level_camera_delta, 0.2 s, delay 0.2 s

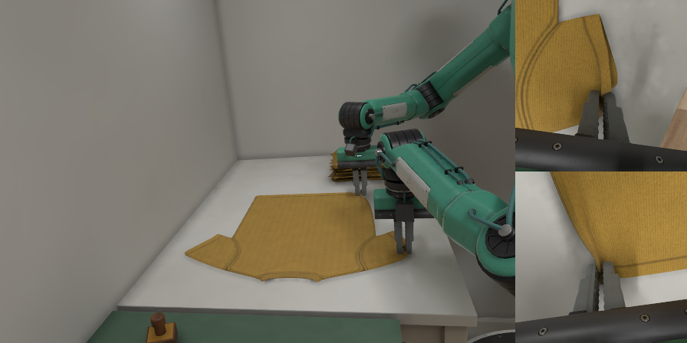R 227 464 1163, 0 100 -1, -98 1 22, 7. L 244 464 832, 0 100 1, 98 0 -22, 6. Base. Camera 1259, -4 31 95, 99 12 0

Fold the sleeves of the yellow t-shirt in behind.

R498502501500500500496 L497502500500500500501 B500500500
